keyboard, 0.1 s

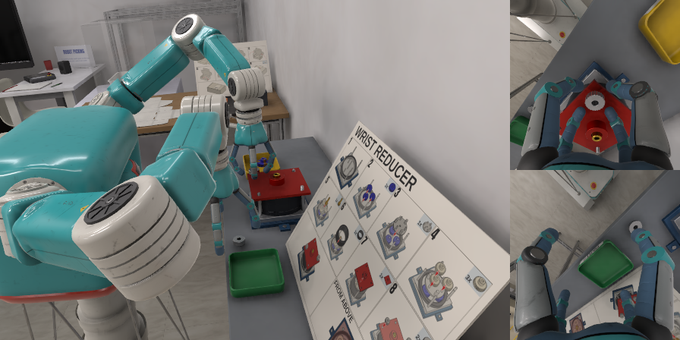R -96 400 602, -1 100 1, 100 1 8, 121, tips 0 -67 123, 67 0 123, 0 67 123, -67 0 124. L -35 417 872, 0 100 0, -7 0 100, 45, tips 0 29 123, 29 0 123, 0 -29 123, -30 0 124. Base. Camera 510, -3 43 90, 100 8 0

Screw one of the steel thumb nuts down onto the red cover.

L> x2 thumb 0 -2 0 index -3 0 1 middle 0 2 0 ring 2 0 0
